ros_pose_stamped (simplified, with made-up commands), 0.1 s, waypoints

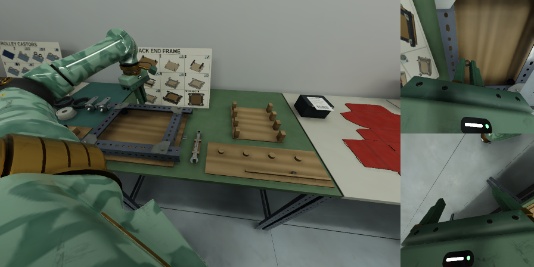R 341 -457 207, 0 -1 -100, 0 100 -1, 110. L 391 591 126, 1 0 -100, -93 -37 -1, 12. Base. Head 42 46. Camera 180 54 448, 51 47 -72, 67 -74 0
right_pose: {position: {x: 0.3414, y: -0.4571, z: 0.2075}, orientation: {x: -0.001, y: 1.000, z: -0.003, w: 0.001}}
right_gripper: {position: 0.1100}
left_pose: {position: {x: 0.3907, y: 0.5909, z: 0.1259}, orientation: {x: -0.827, y: 0.562, z: -0.005, w: 0.000}}
left_gripper: {position: 0.0122}
base: {forward: 0.0000, left: 0.0000, turn_left: 0.000}
head: {pan: 0.739, tilt: 0.800}

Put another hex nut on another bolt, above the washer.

right_pose: {position: {x: 0.3415, y: -0.4578, z: 0.2072}, orientation: {x: -0.001, y: 1.000, z: -0.001, w: 0.000}}
left_pose: {position: {x: 0.3793, y: 0.6231, z: 0.1256}, orientation: {x: -0.876, y: 0.482, z: -0.001, w: 0.003}}
left_gripper: {position: 0.0089}
base: {forward: 0.0000, left: 0.0002, turn_left: 0.000}
head: {pan: 0.737, tilt: 0.799}
